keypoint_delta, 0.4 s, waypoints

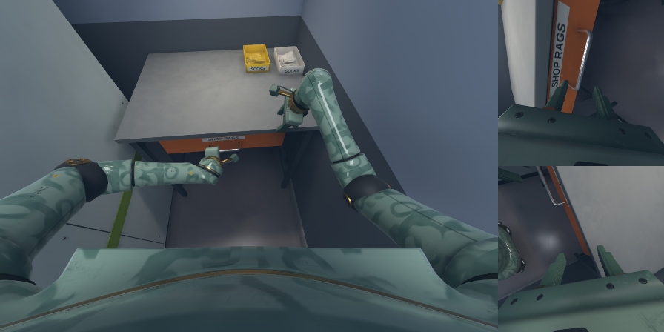R 117 456 458, -26 90 34, 10 -33 94, 60. L -138 605 402, -5 66 75, 6 75 -66, 47. Base. Head 0 60. Camera 1357, 0 87 50, 100 0 0

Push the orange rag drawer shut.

R500500500499500500500500500 L460436458516525464514520495 B500500500 E499500
